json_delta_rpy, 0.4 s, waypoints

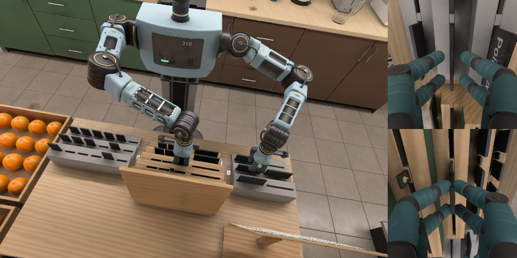R 469 71 1001, 0 1 -100, -100 9 0, 0, tips 19 -9 130, 19 8 131, -19 9 130, -19 -8 131. L 434 375 946, 0 0 -100, 100 -7 0, 19, tips 19 18 131, 19 -18 131, -19 -18 131, -19 18 131. Base. Camera 858 76 1754, -58 3 -82, -8 99 9

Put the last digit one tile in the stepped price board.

{"right": {"position": {"x": -0.4, "y": 0.1, "z": -10.7}, "rotation": {"roll": 0.0, "pitch": -0.1, "yaw": 0.0}, "thumb": {"thumb_x": 0.0, "thumb_y": 10.9, "thumb_z": -5.2}, "index": {"index_x": 0.0, "index_y": -18.5, "index_z": -10.1}, "middle": {"middle_x": 0.0, "middle_y": -17.4, "middle_z": -9.1}, "ring": {"ring_x": 0.0, "ring_y": 18.0, "ring_z": -9.3}}, "left": {"position": {"x": 0.0, "y": -0.6, "z": -0.1}, "rotation": {"roll": 0.3, "pitch": -0.2, "yaw": 0.0}, "thumb": {"thumb_x": 0.0, "thumb_y": 0.9, "thumb_z": -0.1}, "index": {"index_x": 0.0, "index_y": -0.1, "index_z": 0.0}, "middle": {"middle_x": 0.0, "middle_y": -0.4, "middle_z": -0.1}, "ring": {"ring_x": 0.0, "ring_y": 0.1, "ring_z": 0.0}}, "base": {"forward": -0.3, "left": 0.2, "turn_left": 0.0}}
